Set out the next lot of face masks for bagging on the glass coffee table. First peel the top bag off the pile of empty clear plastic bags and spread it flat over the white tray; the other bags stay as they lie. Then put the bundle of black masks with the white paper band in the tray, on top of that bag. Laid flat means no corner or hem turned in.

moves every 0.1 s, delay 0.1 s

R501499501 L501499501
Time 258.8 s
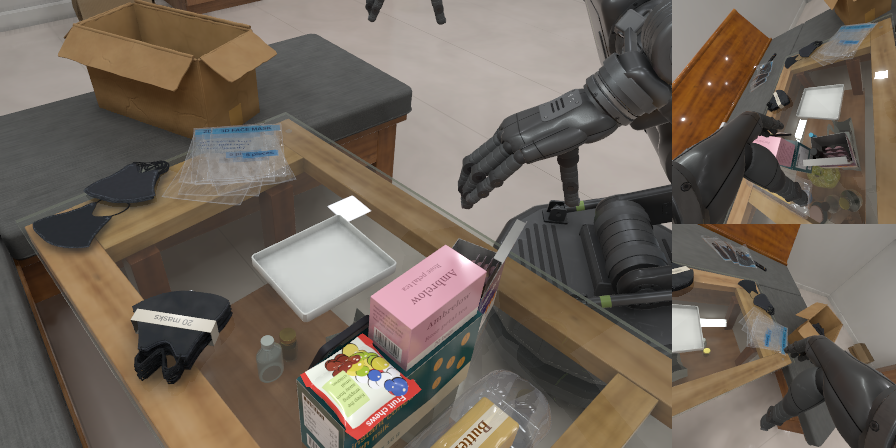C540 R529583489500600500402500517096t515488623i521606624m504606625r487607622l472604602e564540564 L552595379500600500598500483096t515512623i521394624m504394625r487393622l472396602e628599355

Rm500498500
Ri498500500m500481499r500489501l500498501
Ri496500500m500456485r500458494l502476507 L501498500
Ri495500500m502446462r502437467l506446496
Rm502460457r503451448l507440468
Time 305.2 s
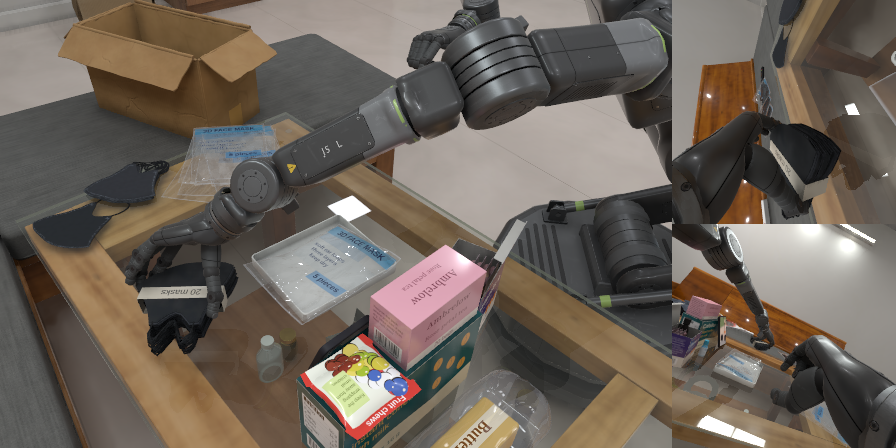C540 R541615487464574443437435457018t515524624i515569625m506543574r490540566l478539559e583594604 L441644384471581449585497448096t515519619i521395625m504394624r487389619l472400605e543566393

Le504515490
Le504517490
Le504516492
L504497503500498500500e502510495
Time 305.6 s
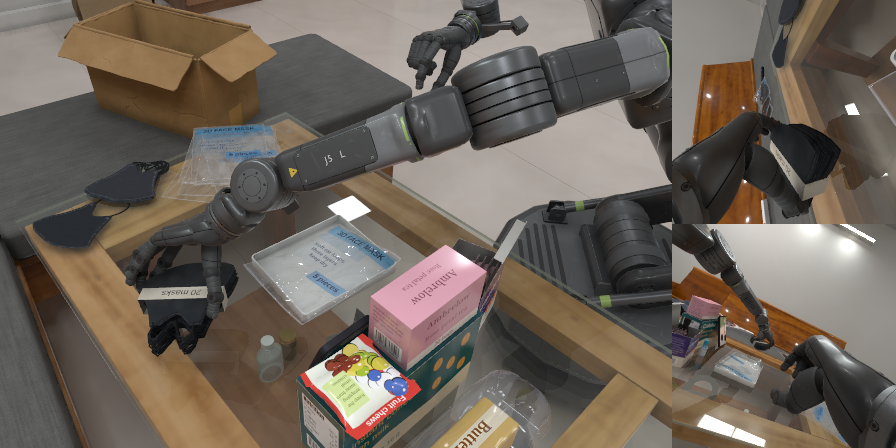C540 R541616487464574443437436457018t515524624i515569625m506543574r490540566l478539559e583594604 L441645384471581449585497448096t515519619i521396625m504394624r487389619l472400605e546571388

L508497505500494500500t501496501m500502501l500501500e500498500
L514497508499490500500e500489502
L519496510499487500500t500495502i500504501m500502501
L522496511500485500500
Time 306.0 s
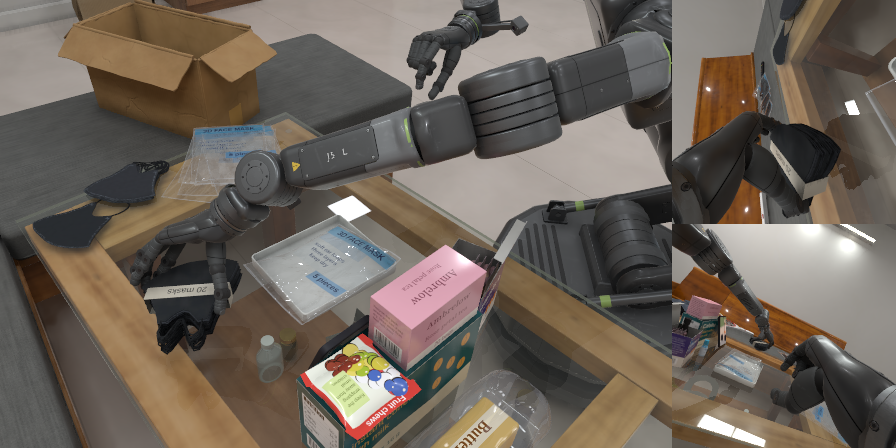C540 R541615487464574443437436457018t515524624i515569625m506543574r490540566l478539559e583594604 L444644385475581447589497454096t516518619i521396625m504395625r487389619l473403606e547571387

L523497510500483500500
L524497513500483500500
L528496518500483501500m500503501
L532496524500485500500t498496501i500504501m500504500l499498499
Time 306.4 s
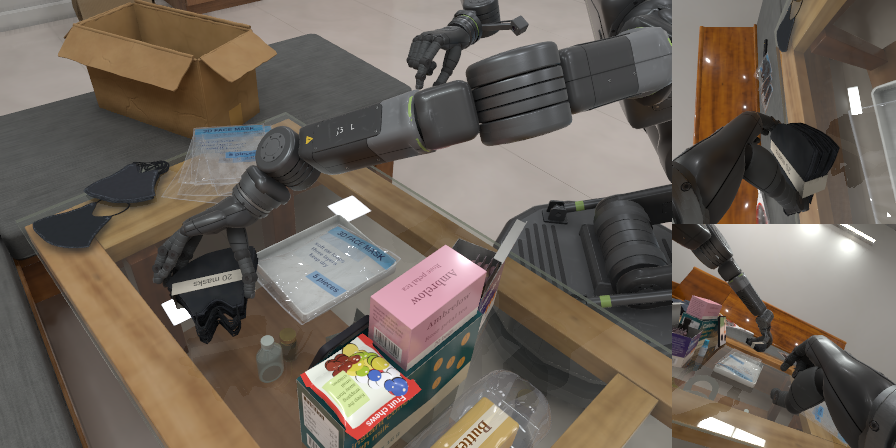C540 R541616487464574443437436457018t515524624i515569625m506543574r490540566l478539559e583594604 L453644390487581442597497475096t516517620i521397625m505395625r487389619l473404607e548567386

L536497530500488500500
L538498534500490500500
L539499535500491500500e497500504
L539500536500492499500e495503506
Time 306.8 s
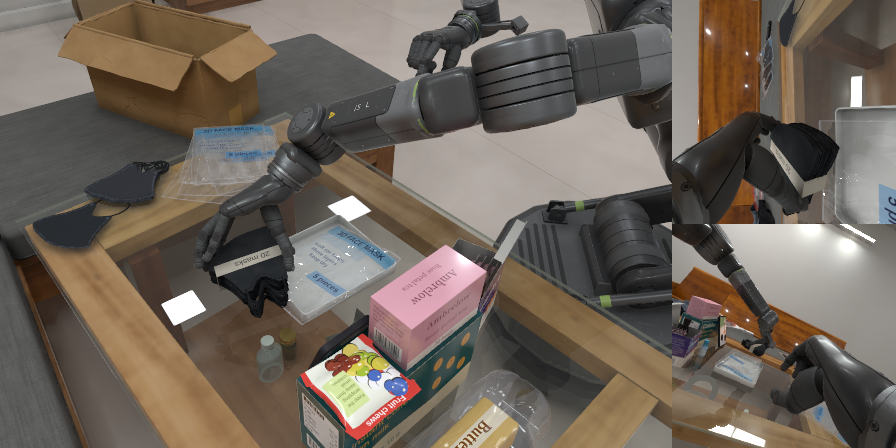C540 R541615487464574443437435457018t515524624i515569625m506543574r490540566l478539559e583594604 L466643400497581441600498492096t515516620i521398625m505396625r487389619l473405607e548563386

L539500536500493499500
L538502535500493499500m500504501
L535504532500493499500
L527510525500495499500
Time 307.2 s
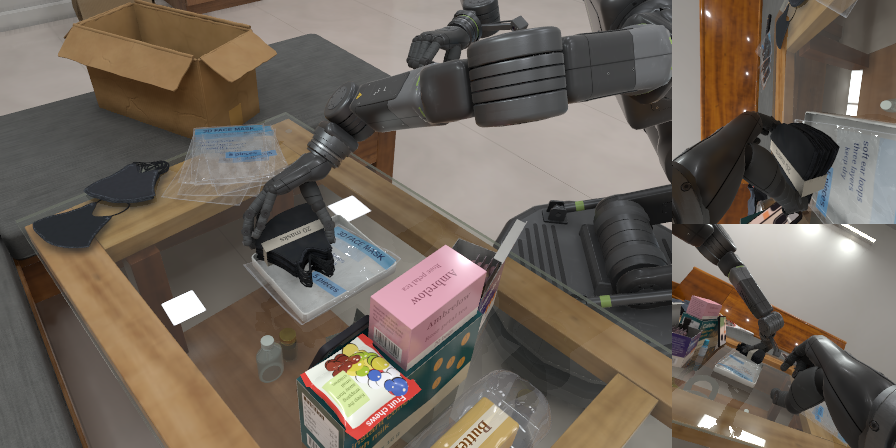C540 R541615487464574443437436457018t515524624i515569625m506543574r490540566l478539559e583594604 L482644414503581441600498502096t515516620i521398625m505396625r487389619l473405607e547563388

L516515515500497499500
L507513506
hold
hold
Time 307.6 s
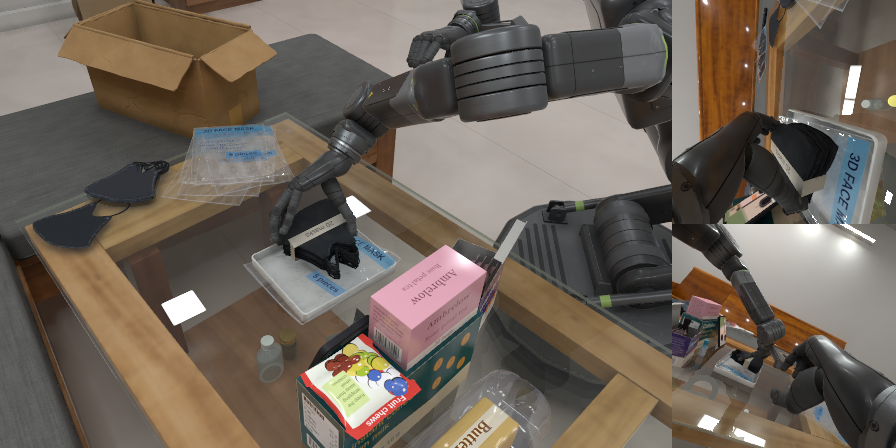C540 R541616487464574443437436457018t515524624i515569625m506543574r490540566l478539559e583594604 L489649421506581441600497507096t515516620i521399625m505397626r487389619l473405607e544565393

L501498500
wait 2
Lt500497501
L500499500
L500499499
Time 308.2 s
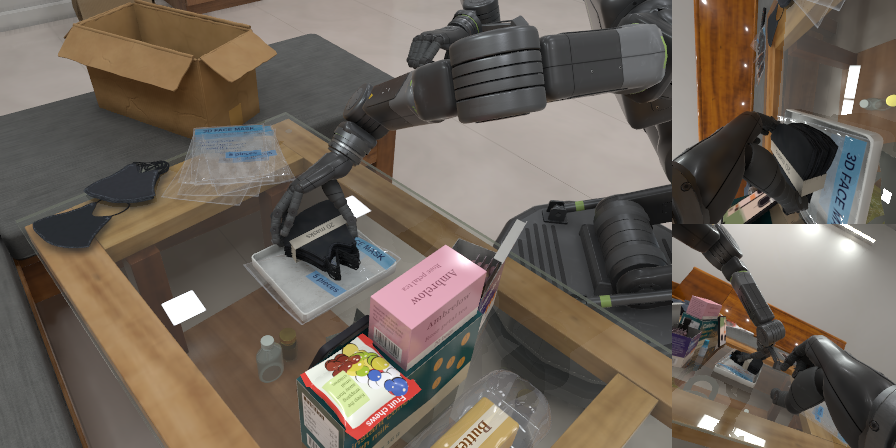C540 R541615487464574443437435457018t515524624i515569625m506543574r490540566l478539559e583594604 L489649421507581441600497507096t515515620i521399625m505397626r487389619l473405607e544565393

hold
hold
hold
L502501499500502500500
L502504498500503500500
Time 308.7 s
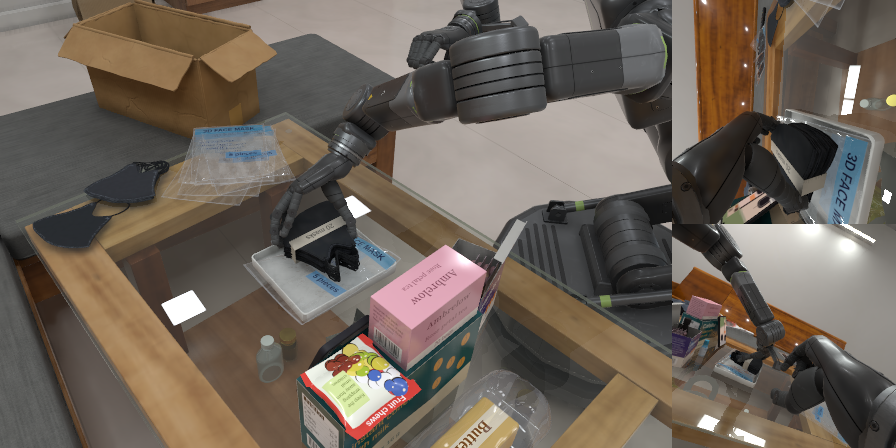C540 R541615487464574443437435457018t515524624i515569625m506543574r490540566l478539559e583594604 L489649421507581441600497507096t515515621i521399625m505397626r487389619l473405607e544565393

L503507497500504500500
L502509498500503500500
L502511499500502500500
L501511499
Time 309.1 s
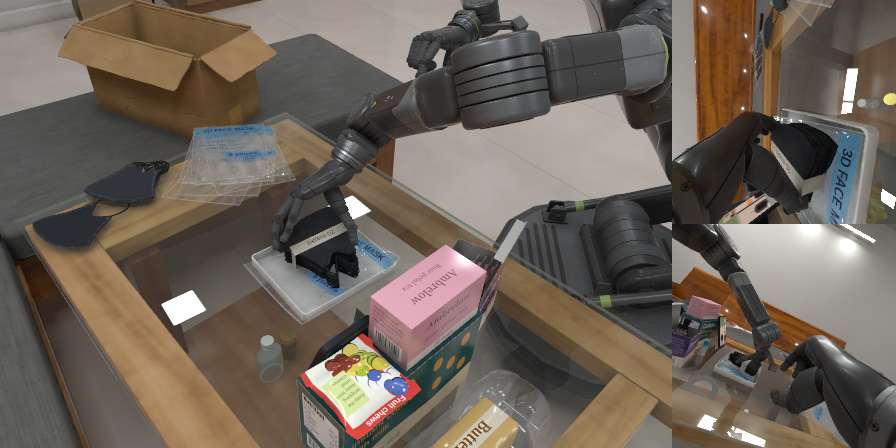C540 R541615487464574443437435457018t515524624i515569625m506543574r490540566l478539559e583594604 L490652420504581441600497503096t515515621i521399625m505397626r487389619l473404607e544566391

L501511500
L500510500
L501506500
hold
